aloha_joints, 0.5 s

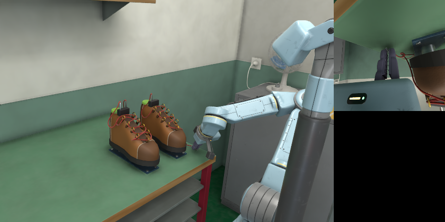R joints -92 -57 -72 139 -109 78 56, 426 -126 21, 50 -14 -85, 27 96 0, 5. Torso joints 340. Base. Camera -193 708 563, 64 -68 -36, -71 -70 5
[-1.605, -0.993, -1.259, 2.432, -1.908, 1.363, 0.983, 0.06, 0.340, 0.000, 0.000, 0.000]

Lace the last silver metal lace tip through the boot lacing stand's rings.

[-1.613, -0.972, -1.260, 2.480, -1.948, 1.421, 1.128, 0.27, 0.340, 0.000, 0.000, 0.000]
